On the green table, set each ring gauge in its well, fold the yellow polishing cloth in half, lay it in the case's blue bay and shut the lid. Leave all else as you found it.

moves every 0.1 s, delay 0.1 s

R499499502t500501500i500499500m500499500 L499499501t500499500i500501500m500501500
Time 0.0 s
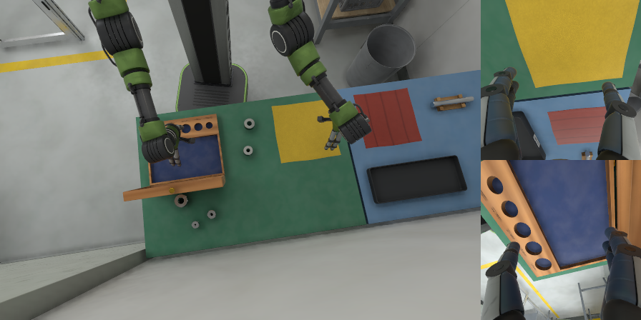C578 R443750316500600500490500401126t500425646i512574647m488574647e417668378 L592750331500600500511500599126t500575645i512426647m488426647e541676383

R504499503500502500500t500509500i500491500m500491500 L503497499498500498500t500491500i500509500m500509500
R512500506500505500500t500512500i500488500m500488500 L508496496496501494500t500488500i500512500m500512500
R528500511499511501500t500511500i500489500m500489500 L516488492494500487500t500489500i500511500m500511500
R545500518499518501500t500510499i500490499m500490499 L524478487492499480500t500489500i500511500m500511500
R561499524499524501500t500511500i500489500m500489500 L524471486493497478500t500489500i500511500m500511500
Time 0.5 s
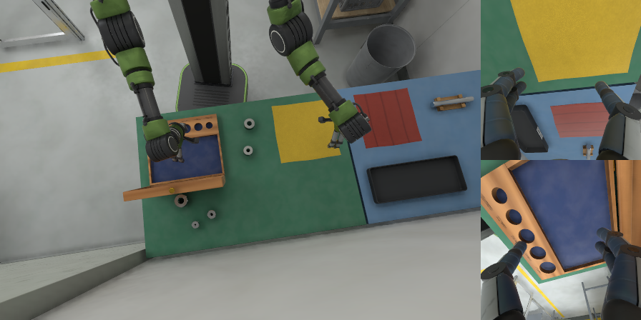C578 R448750318499600500483500401106t500438646i512561647m488561647e419668379 L595748329508600496511503599107t500563646i512439647m488439647e541676384

R571498529500528501500t500511500i500489500m500489500 L520470489494495481500t500489500i500511500m500511500
R577497534500530500500t500512500i500488500m500488500 L512477494497496487500t500489500i500511500m500511500
R580495536500532500500t500511500i500489500m500489500 L506485497498497493500t500489500i500511500m500511500
R582494539500533499500t500501500i500499500m500499500 Lt500489500i500511500m500511500
R582493540500534499500t500510499i500493499m500493499 Lt500496500i500503500m500503500
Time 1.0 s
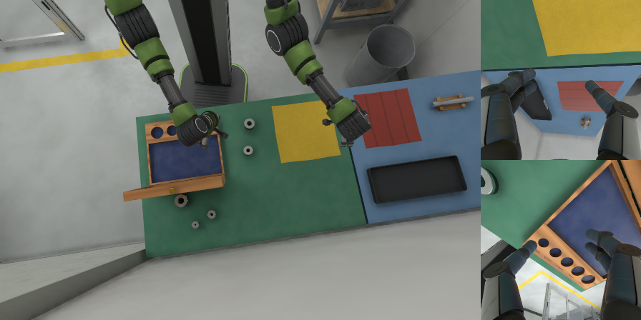C578 R476750329497600500447498415073t500455646i512544647m488544647e427672387 L602740325528596491507507599073t500546646i512456647m488456647e538678385

R581492540500534498500t500504500i500496500m500496500 Lt500485498i500511499m500511499
R578492539499533497500t500510499i500492499m500492499 Lt500497499i500503499m500503499
R566493533499528497500t500521496i500483498m500483498 Lt500485497i500513498m500513498
R550494526499521497500t500499500i500500501m500500501 Lt500504500i500498500m500498500
R532495517499514497500i500505501m500505501 Lt500505501i500497501m500497501
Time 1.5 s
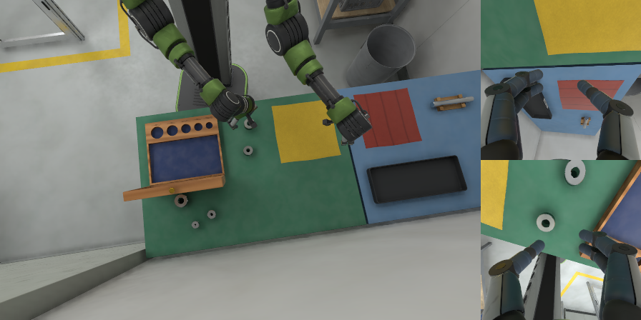C578 R507747343498600500416498445045t500470644i512532646m488532646e436675397 L602739325528595491507508599048t500532644i512467646m488467646e538678385

Ri500508501m500508501
hold
hold
hold
R499499501500500500500 L499499502
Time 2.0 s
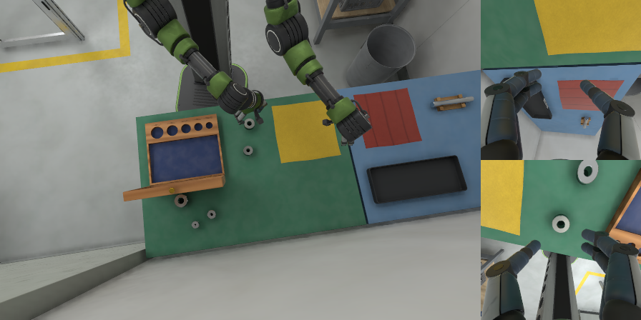C578 R513746345500600500412500453063t500459645i512540647m488539647e438675400 L602739324528595491507508599060t500539646i512462647m488462647e538678385

hold
R499500501 L499500502
R499505501e502504498 L499505501e501504498
R499514501e502512498 L499513501e501513498
R499523501e502521498 L499522501e501521498
R499529501e502525498 L499529501e501526498
R499531501e502527498 L499531501e501527498
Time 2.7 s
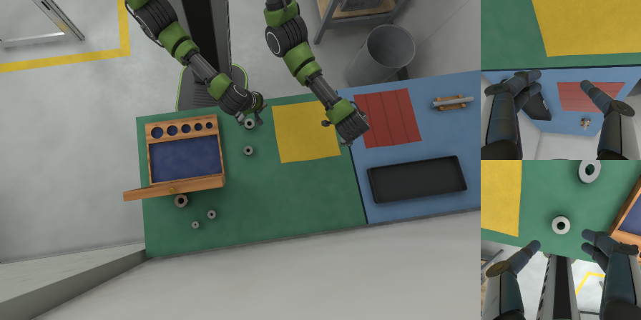C578 R513750345500600500412500453063t500459645i512540647m488540647e439678399 L602743325528595491507508599060t500539646i512462647m488462647e538682385

R499528501e501528499 L499528501e501527498
R499520502e501524499 L499519502e501523498
hold
L499503502
hold
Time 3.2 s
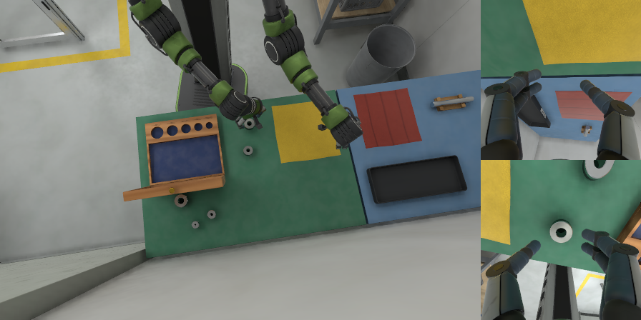C578 R513760345500600500412500453063t500459645i512540647m488540647e439689400 L602753325528596491507507599060t500539646i512462647m488462647e538692385

R499500501
hold
hold
hold
R499504501t500505500i500495500m500495500
R499510501
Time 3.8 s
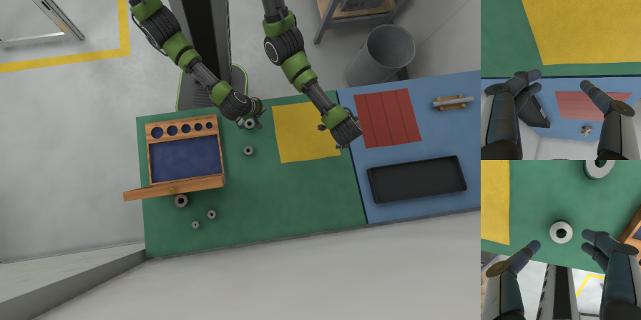C578 R513761345500600500412500453063t500459645i512539647m488539647e439689399 L602753325528595491507508599060t500539646i512462647m488462647e538692385

R499519500t500505500i500495500m500495500
R499525500t500505500i500495500m500495500
R499524500t500505500i500495500m500495500
R499520501t500505500i500495500m500495500
R498512501t500505500i500495500m500495500
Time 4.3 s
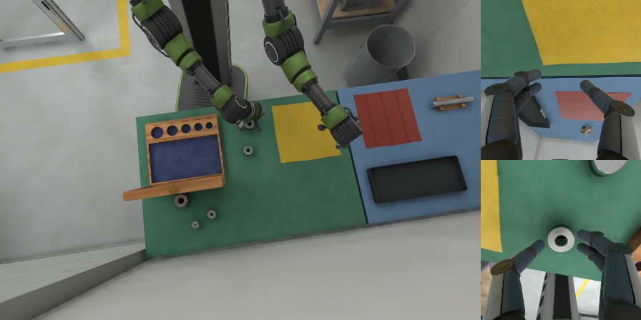C578 R513769345500600500412500453047t500467645i512532647m488532647e440687397 L602753325528595491507508599060t500539646i512462647m488462647e538692385

R499506501t500505500i500494500m500494500
Rt500505500i500494500m500494500
Rt500499500i500494500m500499500
Rt500503499i500497499m500497499
Rt500511497i500493498m500491498
Rt500518494i500488496m500486496
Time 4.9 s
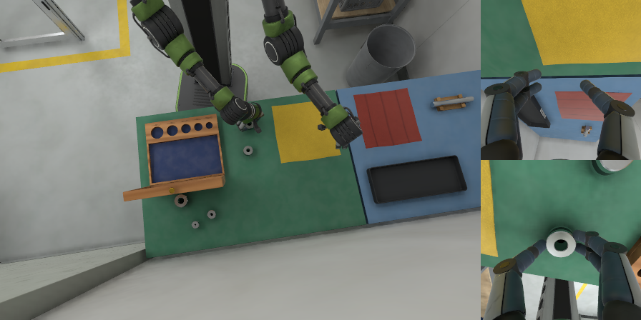C578 R513771345500600500412500453039t500470646i512526647m488528647e441686396 L602753325528595491507508599060t500539646i512462647m488462647e538692385

Rt500520494i500486496m500485496
Rm500485496
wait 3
R498498502
R497498503
hold
R498498502
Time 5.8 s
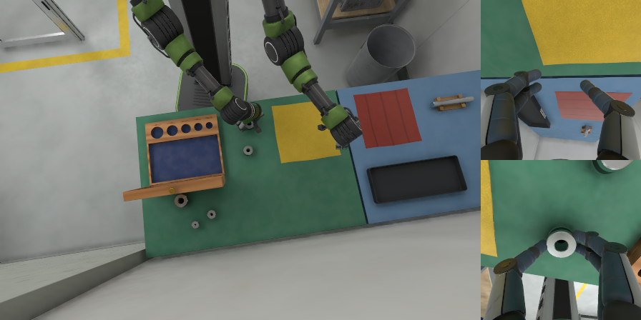C578 R513771345500600500412500453037t500472645i512525647m488527647e441686397 L602753325528595491507508599060t500539646i512462647m488462647e538692385

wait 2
R499493501
R498487501
R493477500500501500500
R484469498501501500500
R466465496502503500500
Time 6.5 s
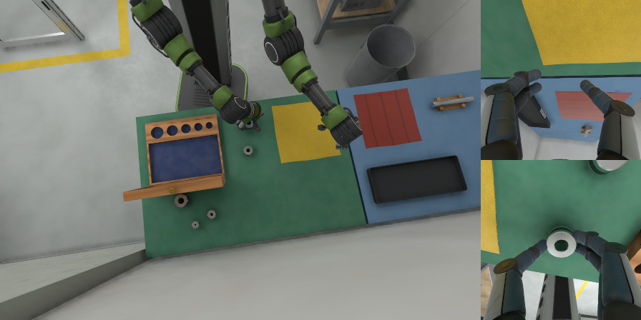C578 R512768345500600500412500453037t500472645i512525647m488527647e440688398 L602753325528595491507507599060t500539646i512462647m488462647e538692385

R448467494502505500500
R429477493501508500500
R417487493501509500500
R410496494500511500500
R408500495500511500500
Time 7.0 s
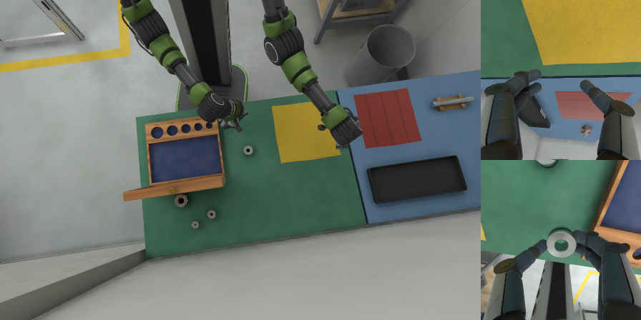C578 R492758343500600502408501460037t500472645i512525647m488527647e425698405 L602753325528595491507508599060t500539646i512462647m488462647e538692385

R407501495499512500500
R407499495499512501500
R407497495500512501500
R409496495500511501500
R417500496499510501500
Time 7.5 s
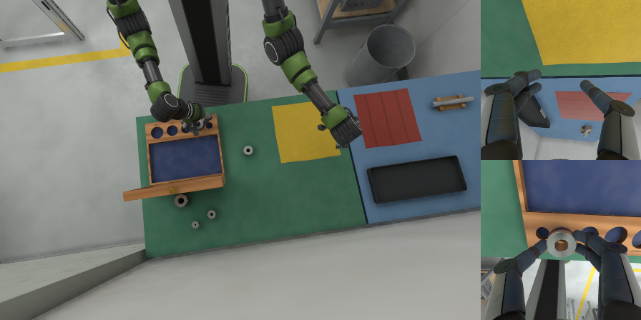C578 R456758340501600501403501475037t500472645i512525647m488527647e408705416 L602753325528595491507508599060t500539646i512462647m488462647e538692385

R430506497499509501500
R451512499
R471515500499504501500
R486514501
R494509501
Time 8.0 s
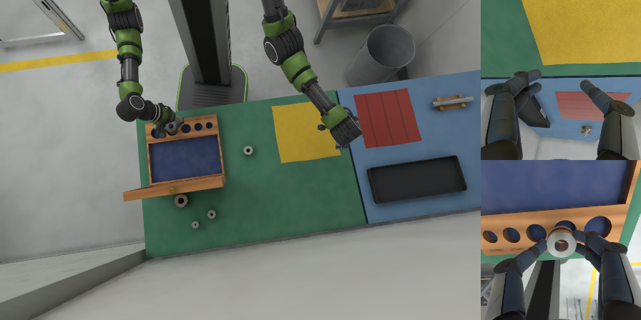C578 R431760339501600500401501485037t500473645i512525647m488527647e401707422 L602753325528595491507508599060t500539646i512462647m488462647e538692385

hold
hold
hold
hold
R499499501
hold
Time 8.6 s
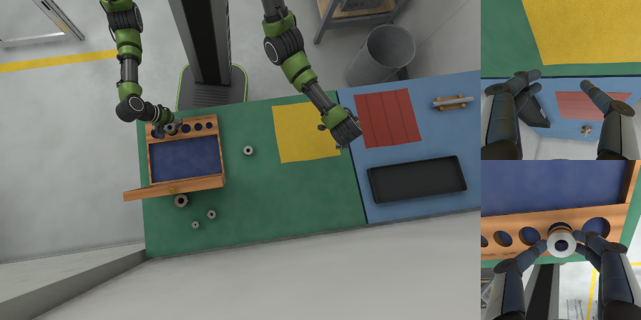C578 R430763339500600499401500486037t500473645i512525647m488527647e401707423 L602753325528595491507508599060t500539646i512462647m488462647e538692385

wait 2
R500499500
hold
R500500499
R500502499
R500505500
R500507501
R500508501
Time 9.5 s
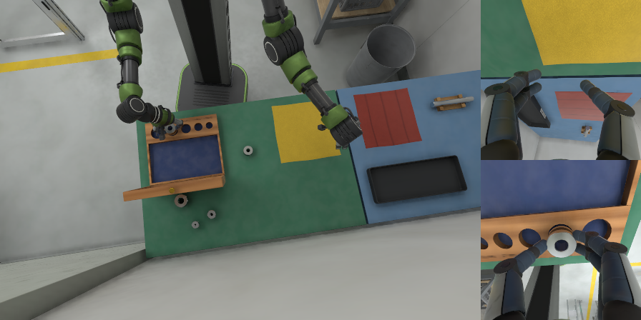C578 R430764338500600499401500486037t500473645i512525647m488527647e401707422 L602753325528595491507508599060t500539646i512462647m488462647e538692385

R499507501t500517495m500484495
R499504501500500500500
hold
hold
hold
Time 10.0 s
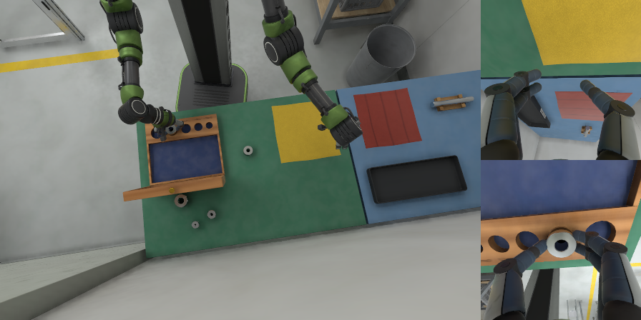C578 R430767338500600500401500486037t500472645i512525647m488527647e401707422 L602753325528595491507508599060t500539646i512462647m488462647e538692385

R499501501t500513497i500489497m500488497
R499502501t500505499i500496499m500496499
R499503501t500499500i500501500m500501500
R499502501t500498500i500502500m500502500
R500498501t500497500i500503500m500503500
R499493501t500497500i500504500m500504500
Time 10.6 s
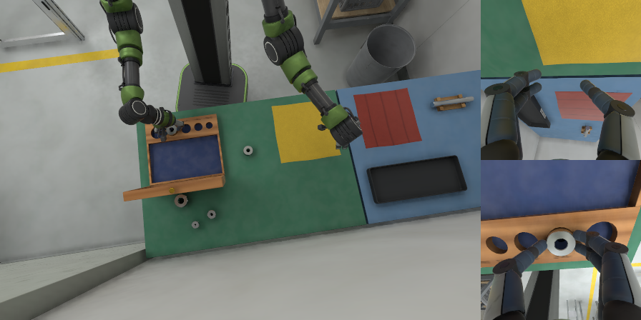C578 R430768338500600500401500486041t500470645i512527647m488529647e401707421 L602753325528595491507508599060t500539646i512462647m488462647e538692385

R499483499499500500500t500495500i500506500m500505500
R499472495498501501500t500497500
R499459484494502501500m500502500
R500448471489503502500
R500441459485504503500
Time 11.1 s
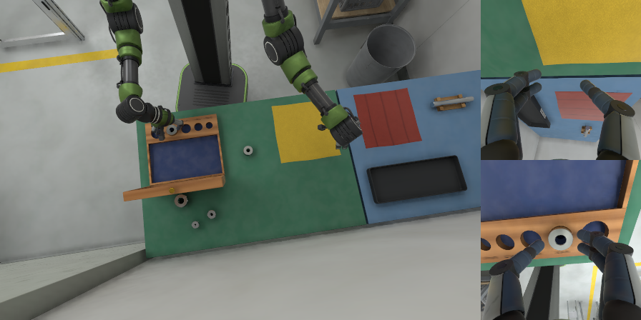C578 R430761336499600497401499487050t500466645i512533647m488534647e401707421 L602753325528595491507508599060t500539646i512462647m488462647e538692385

R499437450482505504500
R499436447480506504500
R499439449481506504500
R499449458484505503500
R499462469488503502500
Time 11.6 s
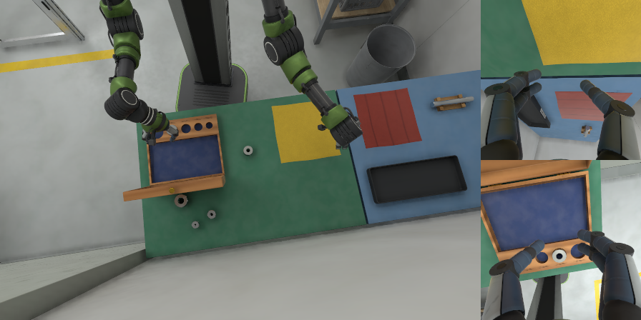C578 R430737317494597475400492495051t500466645i512533647m488534647e403705412 L602753325528595491507508599060t500539646i512462647m488462647e538692385

R499477482492502501500
R499488492
hold
hold
hold
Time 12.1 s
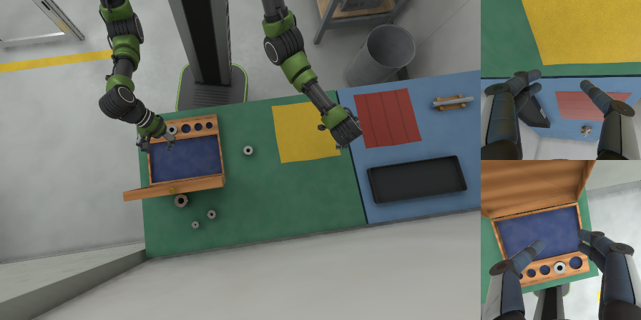C578 R430727308491593465401490499051t500466645i512533647m488534647e404703408 L602753325528595491507508599060t500539646i512462647m488462647e538692385

hold
B499499501
B494492511
B486480528
B479468543
B475462550
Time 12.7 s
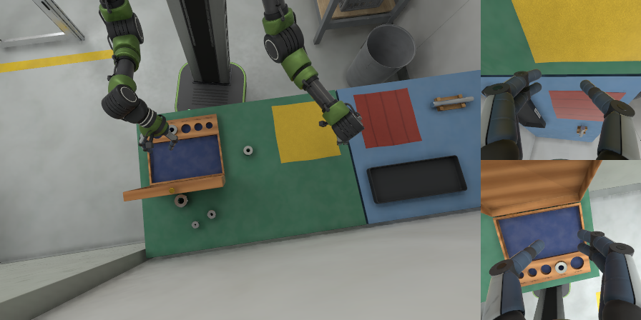C578 R433728309492593465401490495051t500466645i512533647m488534647e402703409 L604754332528596492503507600060t500539646i512462647m488462647e537692391

B476463548
B481472537
B490486519
B498496506
B502496505
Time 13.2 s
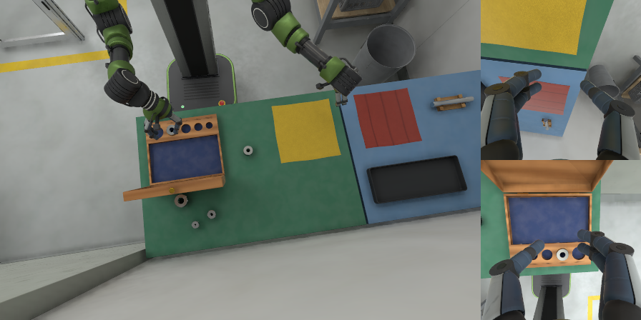C578 R436726322498593463402490481051t500466645i512533647m488534647e395703414 L603752369530595495489508599060t500539646i512462647m488462647e531692415

B502490510
B502484515
B501479520
B501473525
B501468529
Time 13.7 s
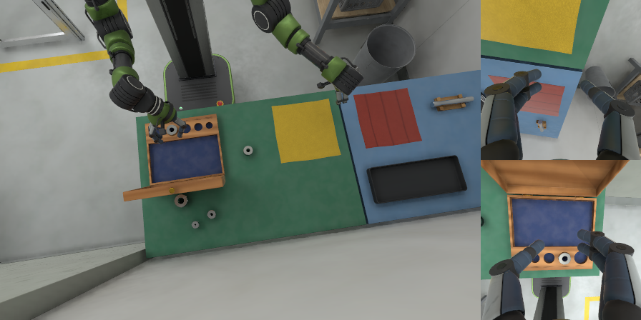C578 R439727319499593464403490476051t500466645i512533647m488534647e391703411 L603754374529596497484507598060t500539646i512462647m488462647e526693418

B503464533
B504461538
B504457542
B504453546
B505448549
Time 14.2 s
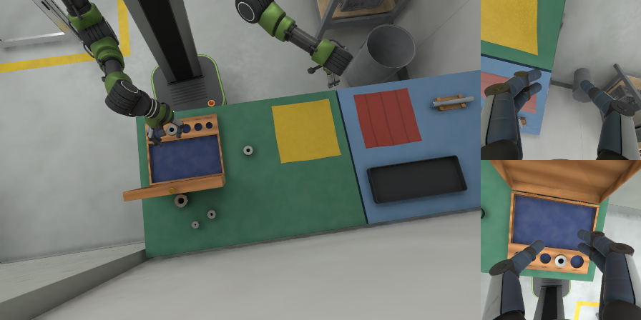C578 R439727316504593464407490464051t500466645i512533647m488534647e380703401 L595754393530596501472507596060t500539646i512462647m488462647e513692427

B505444553
B505441556
B506439559
B507436561
B508434564
